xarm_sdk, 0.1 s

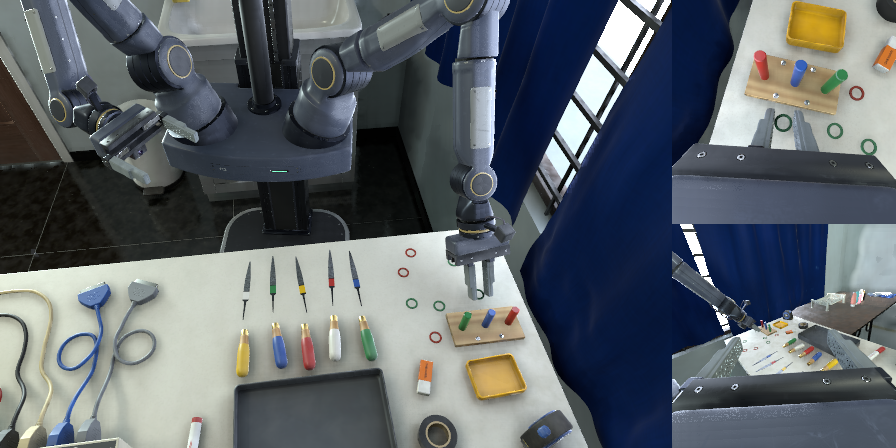R 388 -88 1080, 48 88 -7, 88 -48 -2, 110. L 489 493 834, 55 17 -82, 30 -95 0, 23. Camera 980 223 1616, -64 -2 -77, -4 100 0
right.set_servo_cartesian([387.9, -88.5, 1080.4, -161.6, -85.7, 42.9])
right.set_gripper_position(850)
left.set_servo_cartesian([488.6, 492.6, 834.0, 179.9, -35.0, 17.4])
left.set_gripper_position(181)

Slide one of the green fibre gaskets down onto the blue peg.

right.set_servo_cartesian([387.7, -89.2, 1080.3, -161.6, -85.7, 43.0])
left.set_servo_cartesian([500.7, 492.3, 866.1, 179.9, -35.0, 18.3])
left.set_gripper_position(169)
